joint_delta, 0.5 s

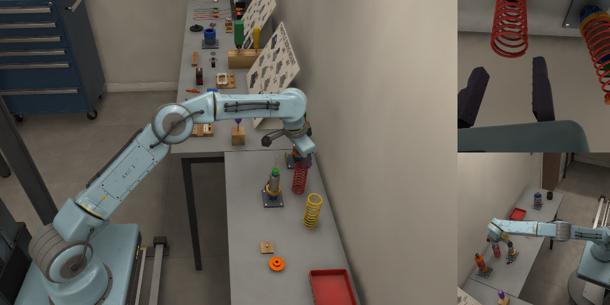R joints -44 56 -42 52 14 79 -30, 691 334 153, 25 9 -96, -34 94 0, 51. Torso joints 487. Camera 461 -516 918, 1 74 -67, 100 -2 -1

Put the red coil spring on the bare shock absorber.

R493511513542526440507500
